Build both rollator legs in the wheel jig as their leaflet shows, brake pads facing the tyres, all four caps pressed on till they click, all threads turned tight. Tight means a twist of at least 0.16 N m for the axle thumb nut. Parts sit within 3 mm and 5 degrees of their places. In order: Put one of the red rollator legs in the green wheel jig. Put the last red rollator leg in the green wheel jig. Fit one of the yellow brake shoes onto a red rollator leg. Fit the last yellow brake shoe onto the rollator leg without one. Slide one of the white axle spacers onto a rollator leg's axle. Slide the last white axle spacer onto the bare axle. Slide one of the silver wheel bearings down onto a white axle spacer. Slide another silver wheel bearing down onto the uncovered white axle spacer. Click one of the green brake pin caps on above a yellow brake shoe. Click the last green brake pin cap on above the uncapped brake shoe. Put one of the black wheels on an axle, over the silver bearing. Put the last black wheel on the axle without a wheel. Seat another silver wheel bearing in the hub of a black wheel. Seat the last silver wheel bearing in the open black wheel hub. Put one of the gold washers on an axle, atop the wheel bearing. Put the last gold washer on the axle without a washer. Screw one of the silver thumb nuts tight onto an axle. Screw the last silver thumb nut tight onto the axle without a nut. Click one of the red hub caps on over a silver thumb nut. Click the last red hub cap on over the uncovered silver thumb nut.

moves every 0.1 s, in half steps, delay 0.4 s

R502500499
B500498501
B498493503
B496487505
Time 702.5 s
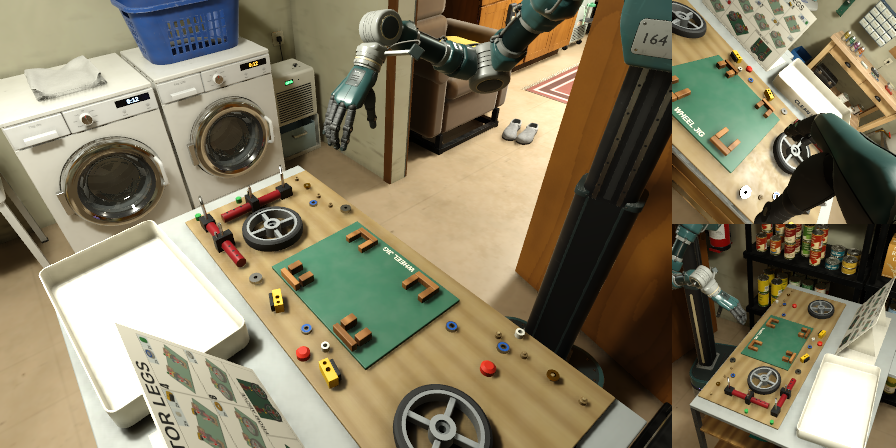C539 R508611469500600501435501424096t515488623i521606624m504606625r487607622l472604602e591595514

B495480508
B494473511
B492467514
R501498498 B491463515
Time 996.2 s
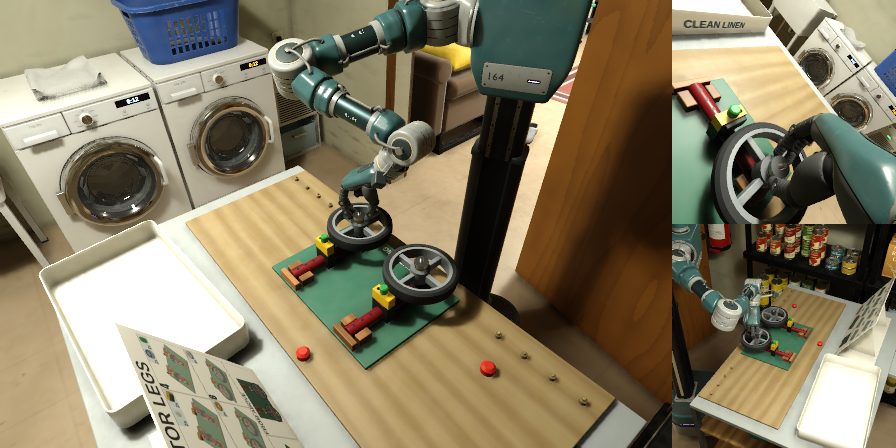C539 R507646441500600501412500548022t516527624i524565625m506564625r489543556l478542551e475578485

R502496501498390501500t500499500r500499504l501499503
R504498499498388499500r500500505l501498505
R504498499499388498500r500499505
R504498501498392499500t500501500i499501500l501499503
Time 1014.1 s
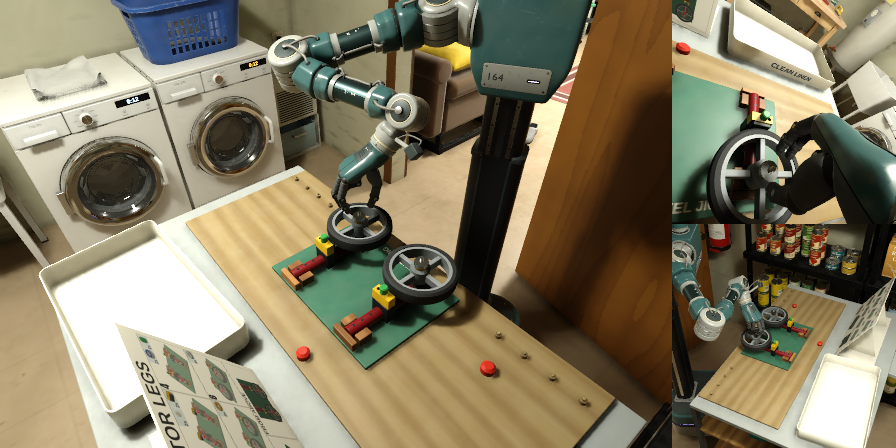C539 R506639441500600501401500483037t514521624i523572625m506572625r490541561l478539555e474582502

Rt500486502i498516503m499483487r500500499
Rt500475501i496525501m499475471r500500501
Rt500472498i495527497m500476456l501500501
Rt501479497i494518496r500500502
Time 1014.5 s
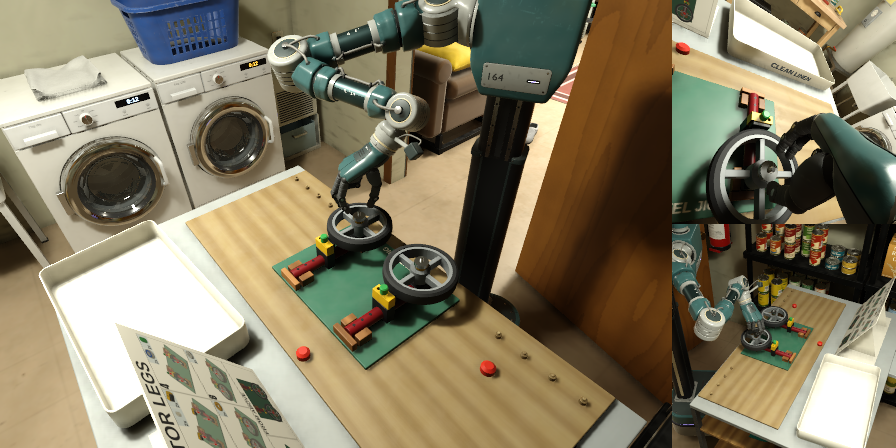C539 R506639441500600501401500483036t515521624i523572625m506572625r490540564l478539559e474582502

Ri495509497m501496482
Rt500496499m501499494
Rm501501496
Rm500501496
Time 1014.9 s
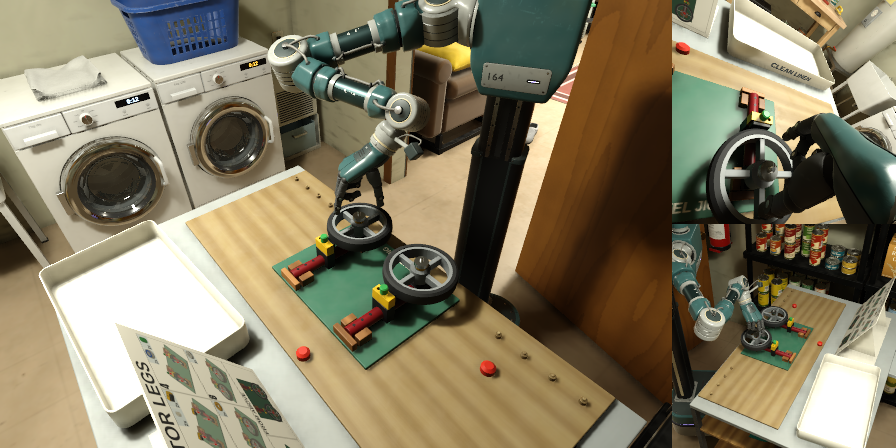C539 R506639441500600501401500483062t515495625i519600626m505544588r490540565l479539559e474582502

R501498498t500502501i500492502
R495492483499490502500t500507502i500487502
R487486462497478503500t500512501i500484497e497480503
R480488443495464504500t500513501i500488494e494474510
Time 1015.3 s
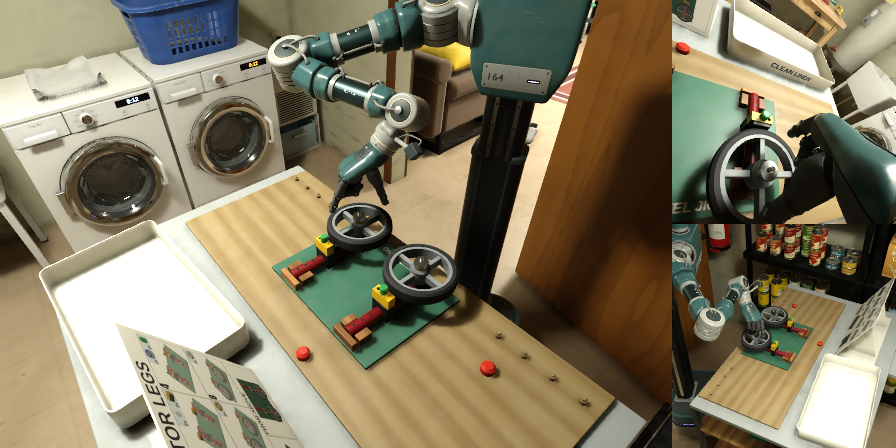C539 R506639441500600501401500483071t515488623i515605624m506543576r490540566l479539560e474582502

R474492430493452506500t500509499i500489487
R471496427492444509500t500507495i501490485
R472498431492442509500t500509489i500496493
R476500436493440510500t501512483i501497494
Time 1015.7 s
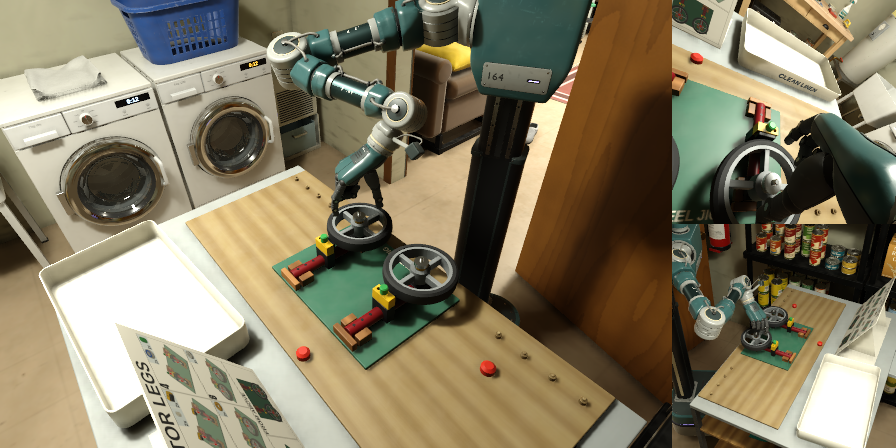C539 R504637435499600500404499473054t515497625i515589624m506544574r490540566l479539560e473580502

R479502440491440511500t500509488i500499498
R479504441493440512500t500505502i501494496m500500499r500501499l500500499e497484519
R478504444493440512500t499496504i500499499m501500500r500501500l499500500
R480506445494442514500t499499499i500499500l499500500
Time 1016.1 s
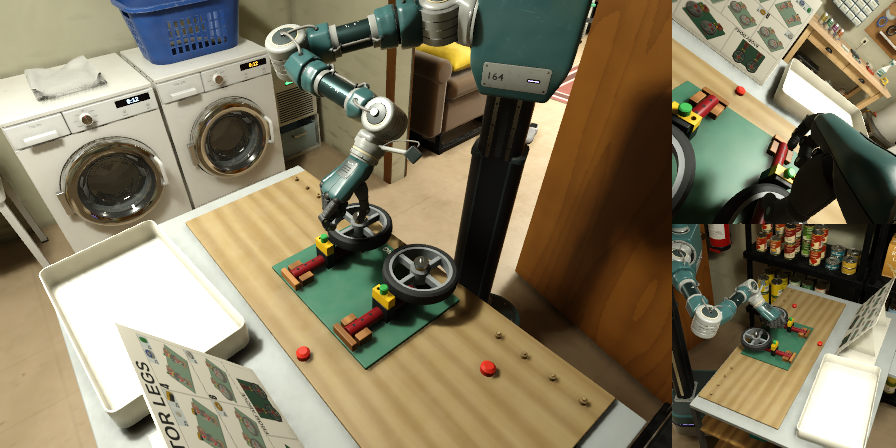C539 R498637421495600495419493442039t516507621i516579610m506544574r490540566l479539560e472577505

R481508447496442514500t500505495i501496499m500500499r500500499l500500499
R481508447496442516500t500512495i501491498m500500497r500500497l501500497
R481510447496440516500t501501496i500502500m499500500r500500501l501500500
R483514447499440517500e497470459
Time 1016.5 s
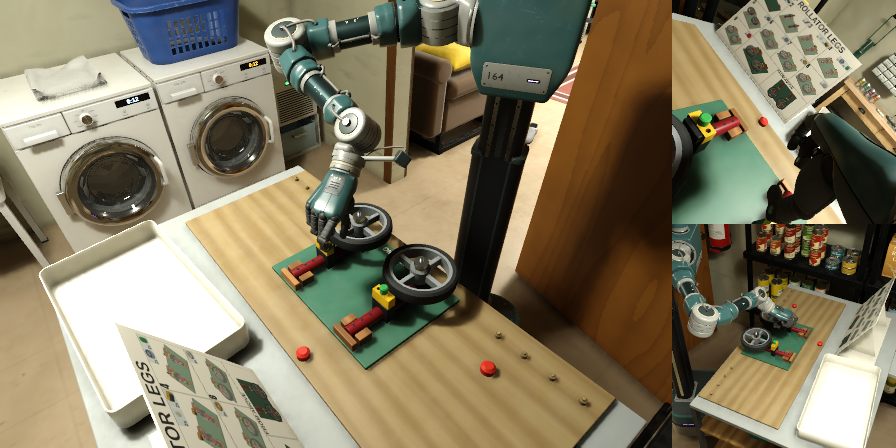C539 R492638407490599487458484411031t516514614i516576607m506544574r491540565l478539559e472574508

R481512447499444517500m500500502
R487508460498458513500l500500501
R491506476498474509500
R496504485498482507500
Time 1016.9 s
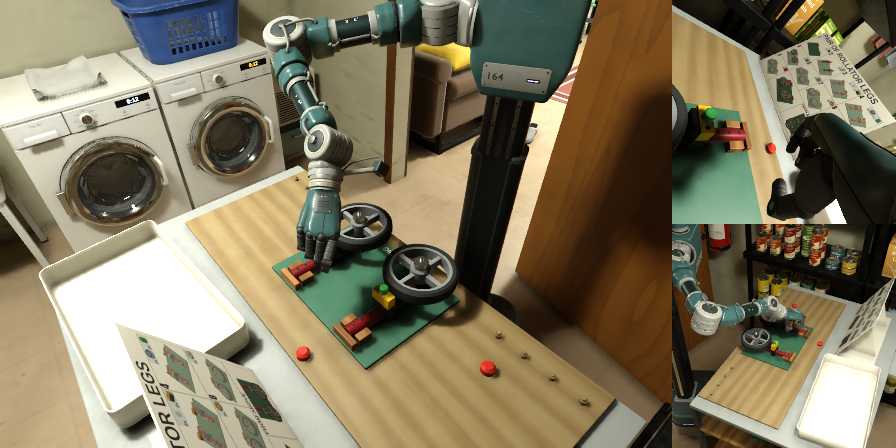C539 R488641395487597480501480402023t516520608i517572606m506544573r491540565l479539558e472572505

R498504486500482506500
R498506486500484506500e508462456
R493504483500486508500
R495508483501482510500e501526487
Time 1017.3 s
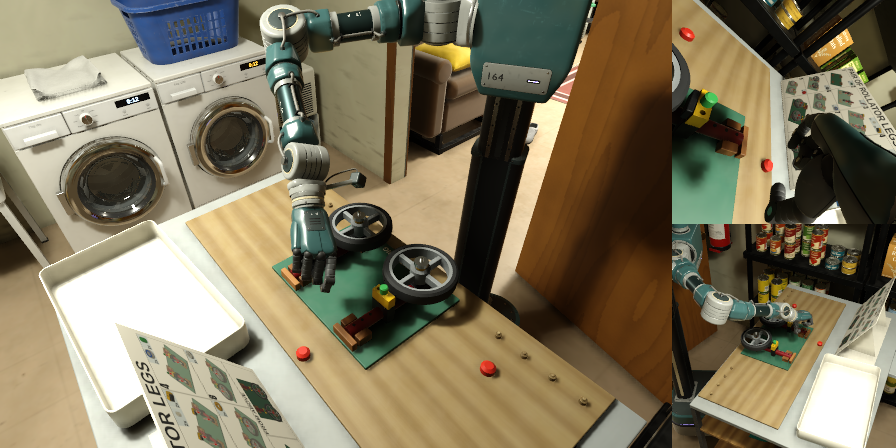C539 R485643387485596476528481406029t516516607i516577607m506544574r491541566l479539559e472564494

R495510474501474512500e502560493
R493516467501466512500e506578486
R489522462500462515500e513582473
R484532452502454520500e526584451
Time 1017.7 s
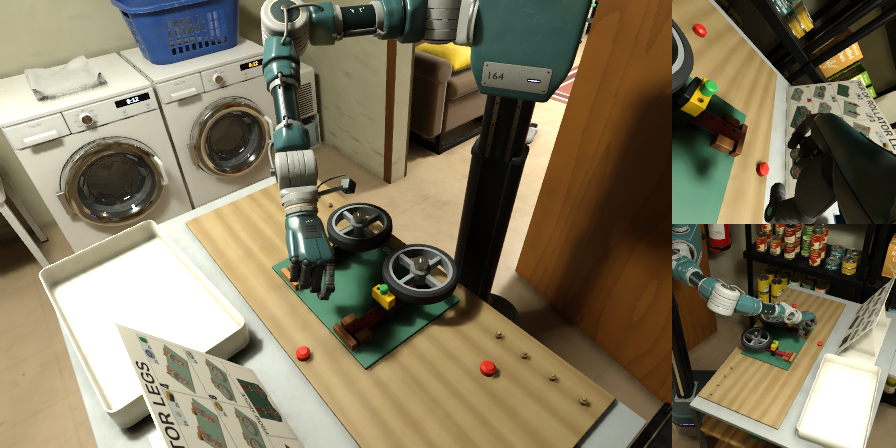C539 R482644383483595473541482411029t516516607i516577607m506544574r491541566l479539560e473558487

R481546449503450524500e538582427
R485558454502454522500e545566423
R489562468501464518500e546552429
R493552483499478511500e538540450
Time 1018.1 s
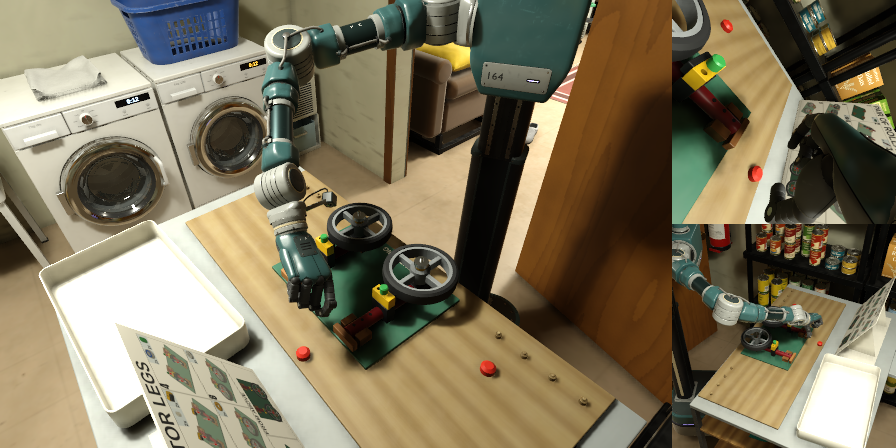C539 R480648375481593470564488424029t516516607i516577607m506544574r491541566l479539560e475571483

R499536496
R501518502
R502504501501500502500
hold
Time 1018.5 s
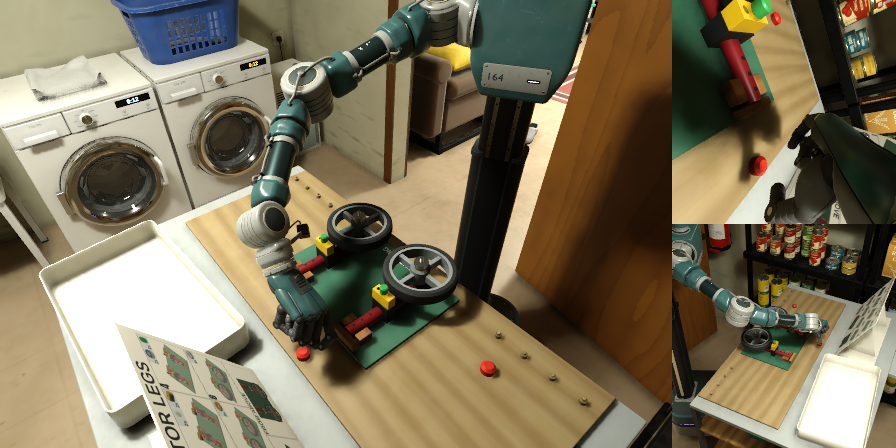C539 R476661366479591465585499447029t516516607i516577607m506544574r491541566l479539560e483585469

hold
hold
hold
hold
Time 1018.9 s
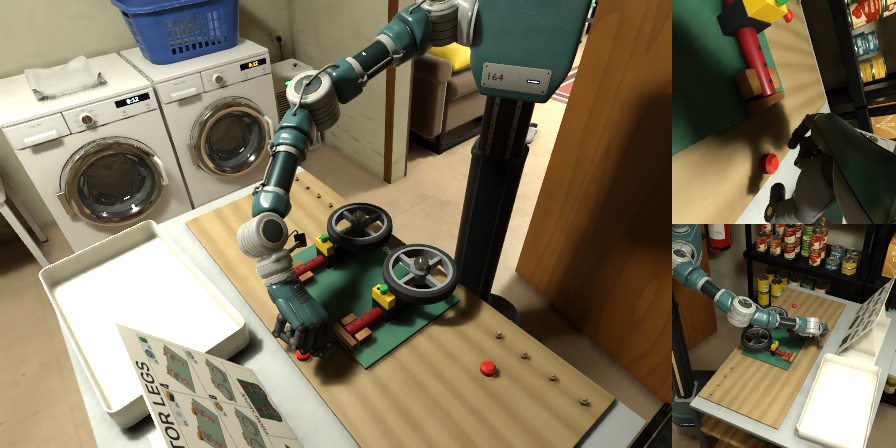C539 R476665366478591464586500449029t516516607i516577607m506544574r491541566l479539560e486589466

R502496501
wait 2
R505500503t500501500
R505510503t500505500i500495501
R505520503498500501500
R504524501498500499500t500505500
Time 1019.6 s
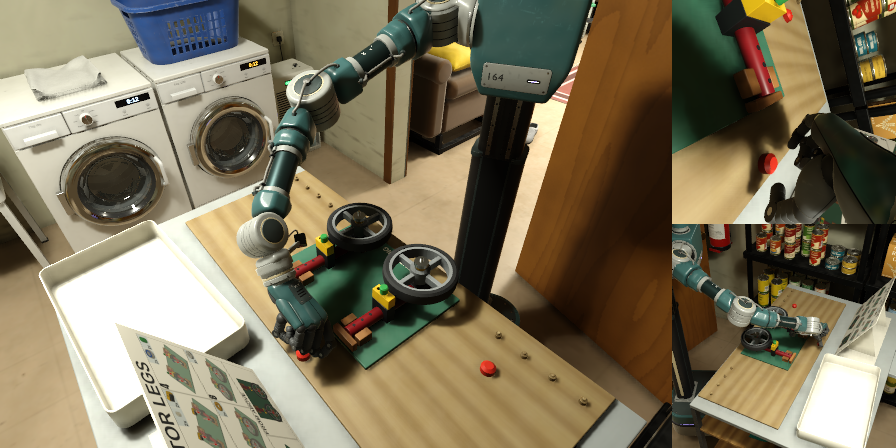C539 R476664366478591464586500449029t516516607i516577607m506544574r491541566l479539560e486589465

R504520501498500499500i501495500
R504514501i501495500
R502506501t501501500i501495500
Rt501502500i501495500
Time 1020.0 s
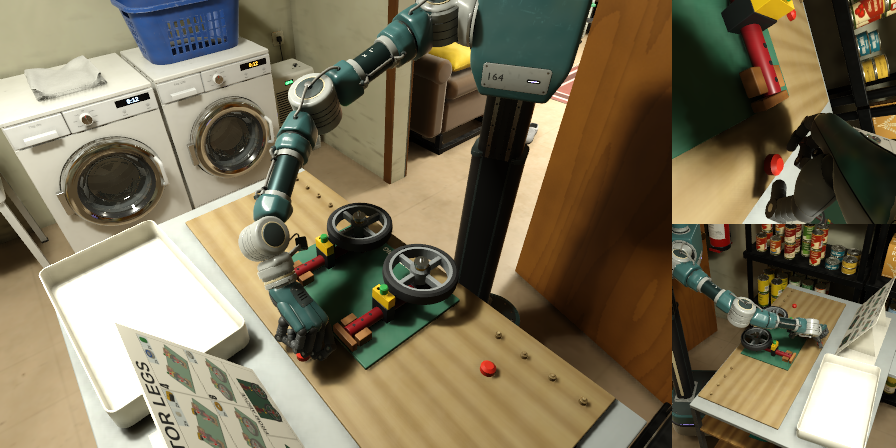C539 R476667366478590463586500448023t516520607i516573608m506544574r491541566l479539560e487590465

Rt501503500i500495500
Rt500504500i500495500
Rt500504500i500495500
Rt500501499i501498499
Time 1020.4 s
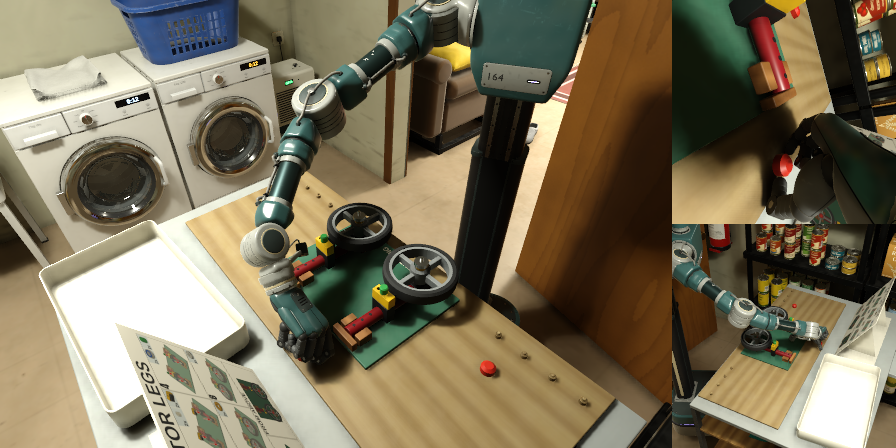C539 R476670366479590463586499449018t517523607i517567608m506544574r491541566l479539560e488593464

Rt500506497i501493496m500500498r500500497l500500498
Rt501511495i502489493m500500497
Rt501512495i502488494m500500497l501500497
Rt501513495i502486494m500500497r499500497l501501497
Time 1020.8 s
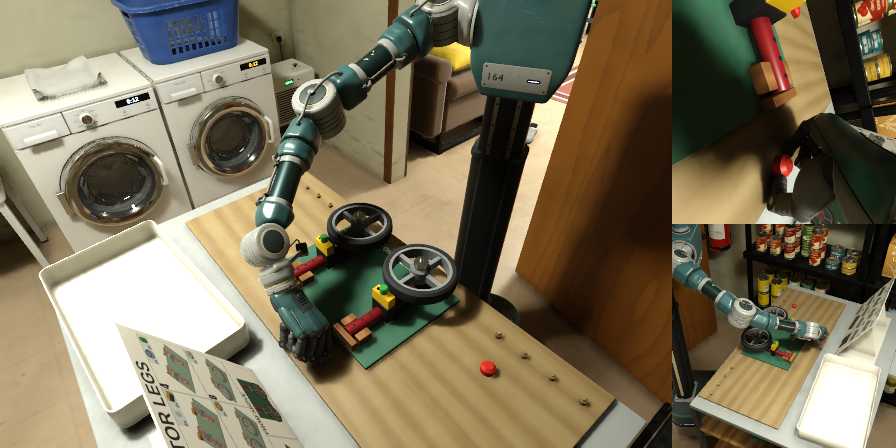C539 R476670366479590463586499449013t517526607i518563609m506544574r491541566l479539560e489593464

Rm500500497
R503496503i503486493m500500497r500500497l500500498
R503482503m500500497r500500497l500500498
R505464503500502500500
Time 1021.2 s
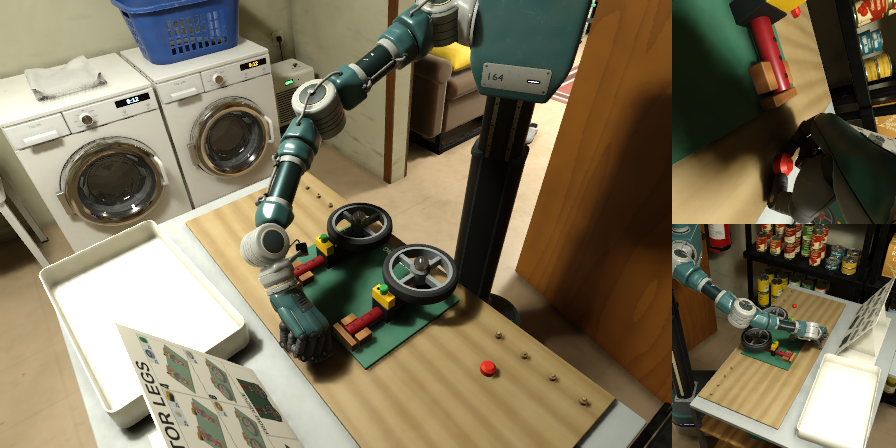C539 R476670366479590463586499448011t517528606i518563607m506544571r491541563l479539557e489593464

R512440505500506500500t501510496i502487494m500500497r500501497l500501498
R522424512500510500500t501506497i501491496m500500497l500501498e462446536
R540418524502514499500t500504498i500492497r500501497l500501498e458430543
R560422535502518499500m500501498e460420551
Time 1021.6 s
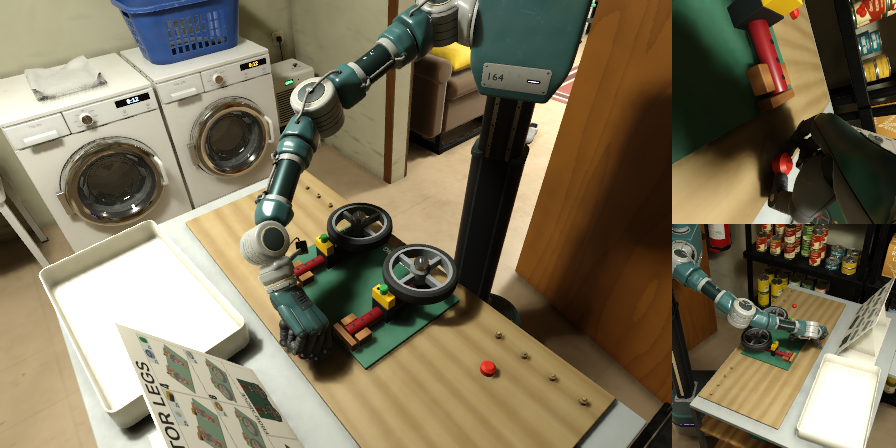C539 R476669366479590463586499449010t517528607i518563608m506544568r490540560l479540555e488592465

R574434541502520499500t500506497i501491496r499501499l500501499e469418544
R579448544501522498500t500507496i502489495m500501499e480412531
R577462543501522498500t501509496i503488494r500502499e489418513
R570474541501518498500t501510495i503487493e494452514
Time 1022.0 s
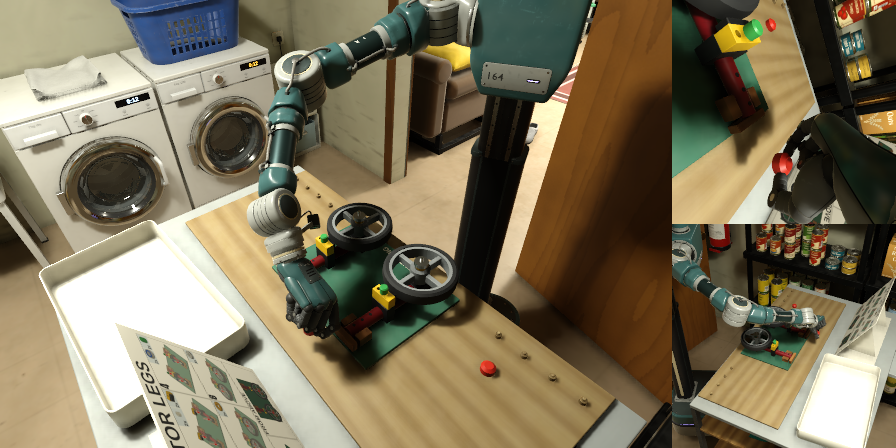C539 R481653370476591466581499441010t518528607i518563608m506544564r490541557l478541552e480581473

R567482539501516498500t501512494i503486492e493492521
R575484543502520499500
R587484550502524499500
R596484554500524500500
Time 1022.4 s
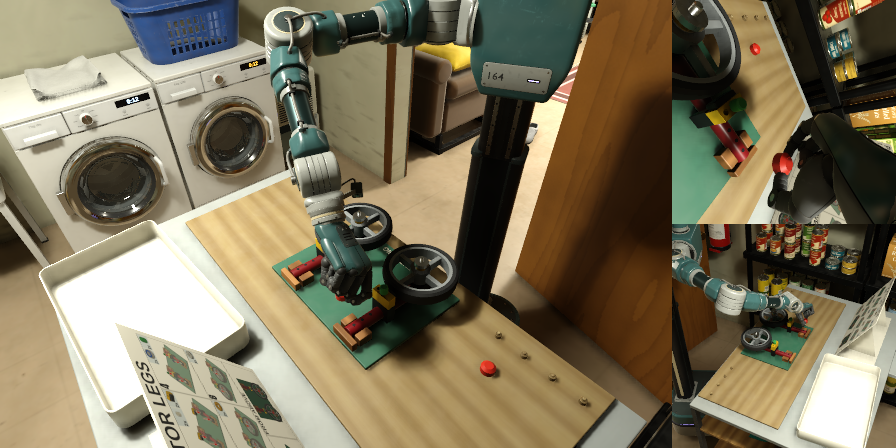C539 R496643379471591470571500430011t518528607i519563608m506545563r490543556l478542551e475562479

R597490556499522502500
R591496551499520502500
R582502545498516501500
R562510534e508524483
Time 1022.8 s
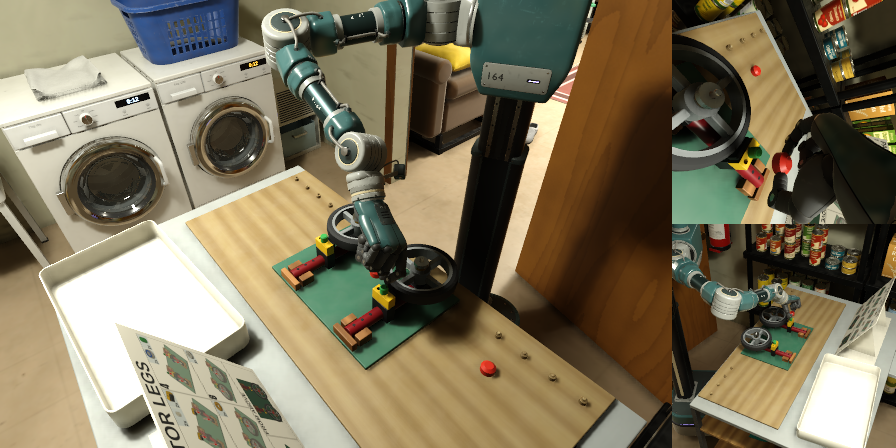C539 R512639389467591475560500420011t518528607i520563608m506545563r490543556l478542551e474564485

R538520523500504500500e507520488
R520520511e506512490
Rt501507497i500489495e501504498
R504500501t501504498i499492497m500500499
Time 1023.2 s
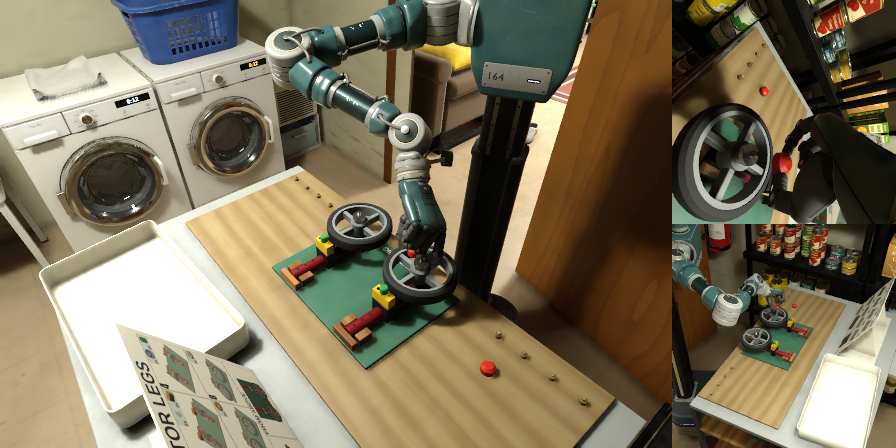C539 R530639399464591478549499413011t518528607i520563608m506545563r490543556l478542551e475572484

Ri499492496
hold
hold
hold
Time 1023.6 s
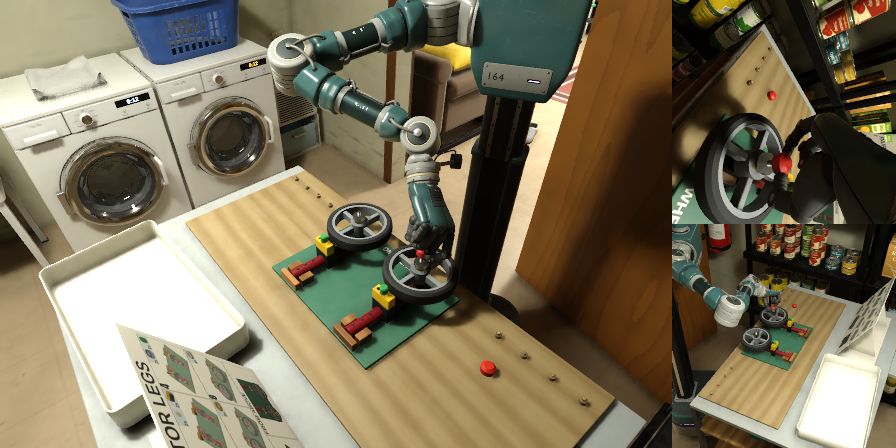C539 R533642401463591479548499412011t518528607i520563608m506545563r490543556l478542551e476575481

R502502499
hold
hold
hold
hold
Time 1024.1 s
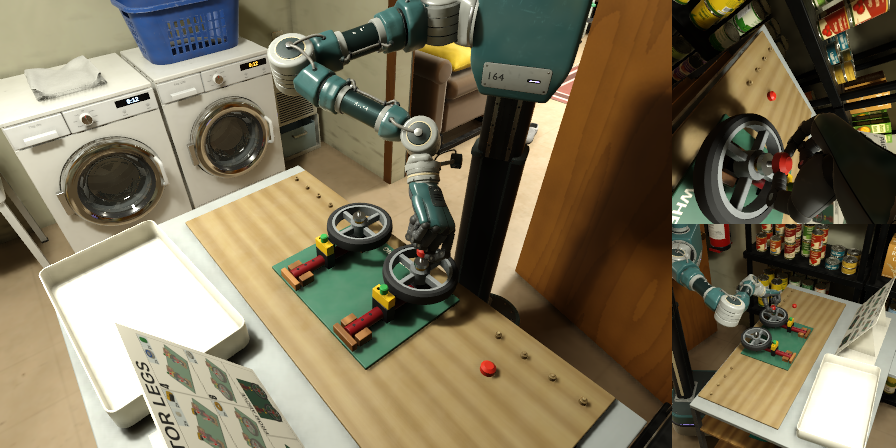C539 R533642401463591479548499412011t519528607i518563608m506545562r490543556l478542551e476575481

R500500500501500502500
R499502498
R499506498502500501500
R502510499
R504510499500500500500
R504510501
